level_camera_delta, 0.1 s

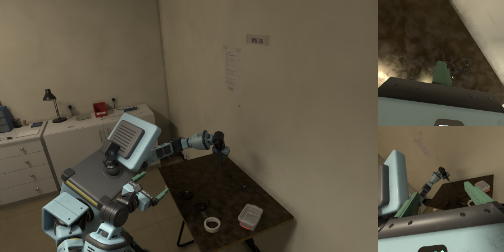R -179 577 797, 52 7 85, 79 34 -50, 110. L 180 897 1468, 16 95 27, 87 0 -50, 0. Camera 1084, -3 39 92, 100 7 0

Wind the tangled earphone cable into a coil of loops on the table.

R500481500500500500500 L500480500500500500501
